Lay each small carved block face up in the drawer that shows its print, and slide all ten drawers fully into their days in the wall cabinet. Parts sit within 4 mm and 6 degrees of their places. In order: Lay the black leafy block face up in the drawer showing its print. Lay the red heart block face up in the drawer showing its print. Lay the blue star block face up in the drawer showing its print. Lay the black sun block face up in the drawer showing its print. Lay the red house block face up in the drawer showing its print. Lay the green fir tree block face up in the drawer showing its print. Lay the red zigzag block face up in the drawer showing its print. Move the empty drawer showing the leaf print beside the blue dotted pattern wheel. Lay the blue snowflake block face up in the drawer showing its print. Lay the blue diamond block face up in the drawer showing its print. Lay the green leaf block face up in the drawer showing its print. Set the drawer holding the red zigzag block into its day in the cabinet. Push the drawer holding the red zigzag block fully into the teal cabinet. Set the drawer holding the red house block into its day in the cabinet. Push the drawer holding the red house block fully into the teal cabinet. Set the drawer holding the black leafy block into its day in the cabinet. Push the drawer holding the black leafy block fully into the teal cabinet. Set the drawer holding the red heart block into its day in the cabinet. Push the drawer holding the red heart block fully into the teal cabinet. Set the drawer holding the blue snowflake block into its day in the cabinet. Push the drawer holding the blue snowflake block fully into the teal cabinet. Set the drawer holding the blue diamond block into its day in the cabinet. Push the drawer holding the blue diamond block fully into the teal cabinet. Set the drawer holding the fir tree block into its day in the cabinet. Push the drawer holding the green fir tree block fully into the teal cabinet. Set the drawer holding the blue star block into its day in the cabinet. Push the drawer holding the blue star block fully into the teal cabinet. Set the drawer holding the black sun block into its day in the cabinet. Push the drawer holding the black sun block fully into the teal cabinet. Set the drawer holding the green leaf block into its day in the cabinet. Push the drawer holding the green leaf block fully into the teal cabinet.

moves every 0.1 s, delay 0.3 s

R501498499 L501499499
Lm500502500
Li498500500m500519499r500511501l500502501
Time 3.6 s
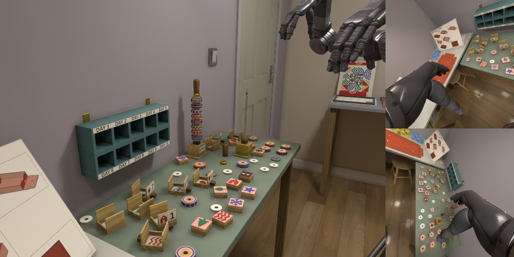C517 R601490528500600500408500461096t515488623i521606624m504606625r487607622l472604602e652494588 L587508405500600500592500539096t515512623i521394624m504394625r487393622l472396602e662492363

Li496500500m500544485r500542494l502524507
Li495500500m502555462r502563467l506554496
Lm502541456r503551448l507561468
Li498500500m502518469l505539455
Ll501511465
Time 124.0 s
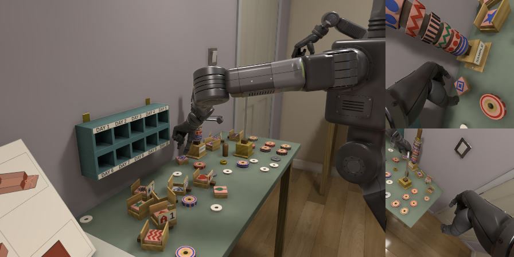C517 R633520599500600500406500535035t515513624i515581626m506543574r490540566l478539559e724505574 L487604530472595487541500409036t515488624i515419626m506457575r490459566l478461560e512525442

L501516500
L501523500
L501523500
L500518499
L500511499
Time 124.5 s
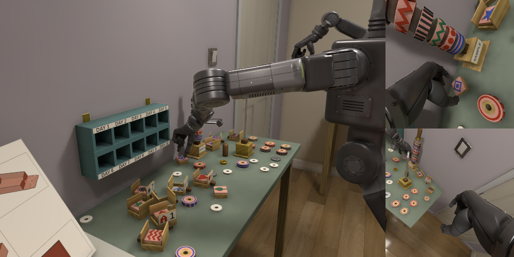C517 R633520599500600500406500535035t515513624i515581626m506543574r490540566l478539559e724505574 L488610531472595487541500409036t515488624i515419626m506457575r490459566l478461560e513528444

L500505499
hold
hold
hold
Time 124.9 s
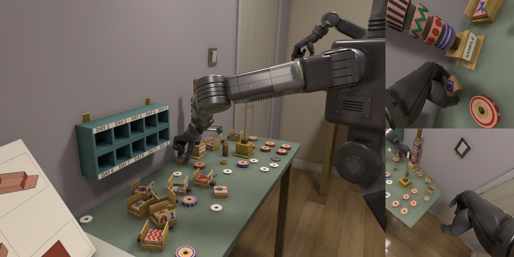C517 R633520599500600500406500535035t515513624i515581626m506543574r490540566l478539559e724505574 L487616531472595487541500409036t515488624i515419626m506457575r490459566l478461560e513531445

Lt500494500i500506500
Lt500490500i500510500
Lt500495500i501504500m500500499l501500499
Lt499500500i500502500m500499500l501500500
Lt500498499i501505499
Lt501492499i501511498m500500498r500500498l500499498
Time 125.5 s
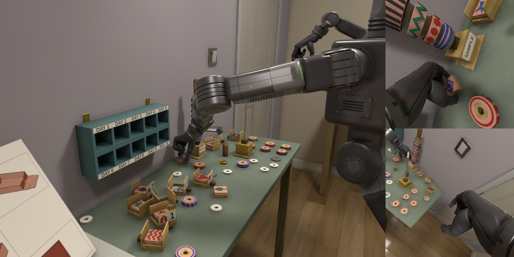C517 R633520599500600500406500535035t515513624i515581626m506543574r490540566l478539559e724505574 L487616531472595487541500409026t515482624i515425626m506457575r490459566l478461560e513531445

Lt501486498i501515497m500500497r500500497l500500497
Lt501486498m500500497l501500497
L500492500t500485497i501514497m500500497r500500497l501500497e498492501
L500480500m500500497r500500497
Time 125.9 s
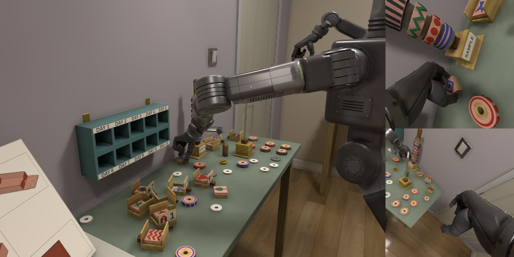C517 R633520599500600500406500535035t515513624i515581626m506543574r490540566l478539559e724505574 L487616531472595487541500409025t515482624i516427625m506456573r490459565l479461559e513531445

L501468493500502500500m500500497l500500498
L504463481500505500500t501486498m500500497r500500497l500500498
L507468467500507500500
L510480456500510500500m500500497r500499497l500499498
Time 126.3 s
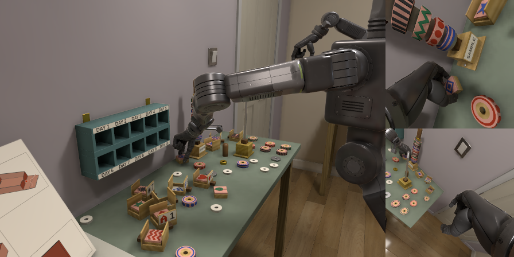C517 R633520600500600500406500535035t515513624i515581626m506543574r490540566l478539559e723505574 L487611531472595487541500409024t515481624i515427625m506456569r490460561l479461555e512527443

L511491450500512500500
L511496447500513500500m500500497l500499498
L509498446500514499500m500499498r499499498l500499499
L505499446500514499500e516488447
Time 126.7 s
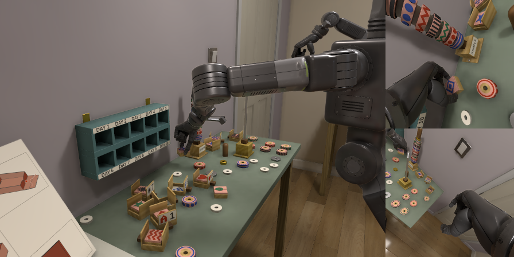C517 R633520599500600500406500535035t515513624i515581626m506543574r490540566l478539559e723505574 L490601517470595491530500405025t515481624i515428625m506456566r491459558l479460553e512521424

L500498448500514500500
L496498452499514500500
L493499456499514499500
L490499460500513500500
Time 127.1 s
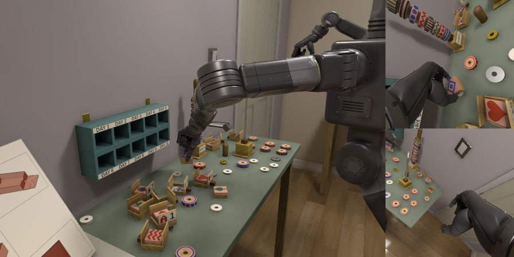C517 R633520599500600500406500535035t515513624i515581626m506543574r490540566l478539559e723505574 L493600496469595497511500401025t515481624i515428625m506455563r490458556l478459551e518517402

L488499463500512500500
L488499467500512500500
L491498475500510500500
L494498483500507500500
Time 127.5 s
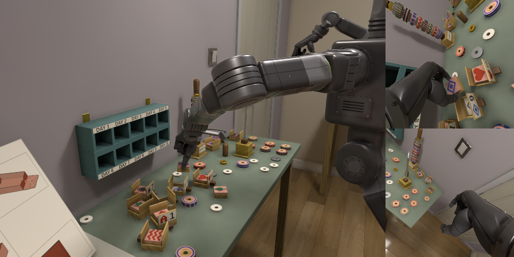C517 R633520599500600500406500535035t515513624i515581626m506543574r490540566l478539559e723505574 L490600478469595502493500400025t515481624i515428625m506455563r490458556l478459551e525516388

L497499491
L499500496
L500500500499501500500
hold
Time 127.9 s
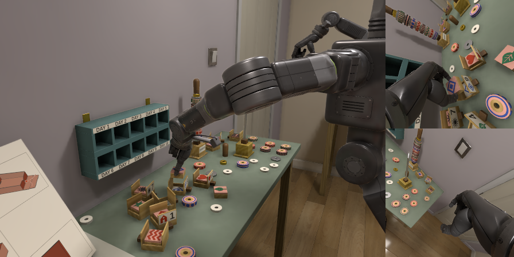C517 R633520599500600500406500535035t515513624i515581626m506543574r490540566l478539559e723505574 L486599469470595506481501402025t515481624i515428625m506455563r490458556l478459551e528516384

hold
L501499500
hold
hold
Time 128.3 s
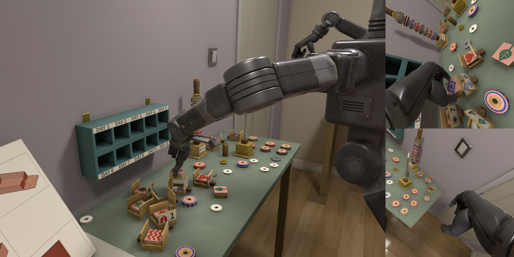C517 R633520599500600500406500535035t515513624i515581626m506543574r490540566l478539559e723505574 L486599469470595506480500402025t515481624i515428625m506455563r490458556l478459551e528516384

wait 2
L500500501
L500500502
L500500502
hold
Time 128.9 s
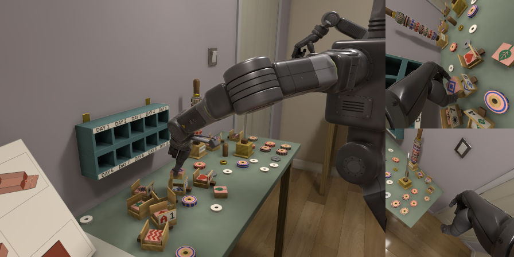C517 R633520599500600500406500535035t515513624i515581626m506543574r490540566l478539559e723505574 L486599468470595506480500402025t515481624i515428625m506455563r490458556l478459551e528516384

hold
L500501501500500498500
L501504502500500497500
L501513501500500497500
L500521500t500485497m500500499r500499499l500499499
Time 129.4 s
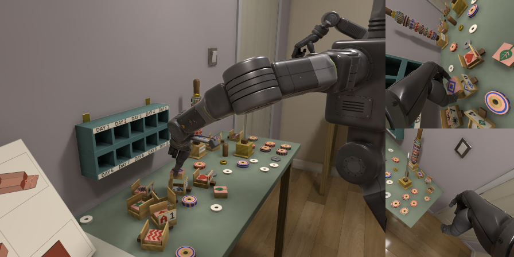C517 R633520599500600500406500535035t515513624i515581626m506543574r490540566l478539559e723505574 L486600469470595506480500402025t515481624i515428625m506455563r490458556l478459551e528516385

L499524500
L500522500
L501517500
L501511500
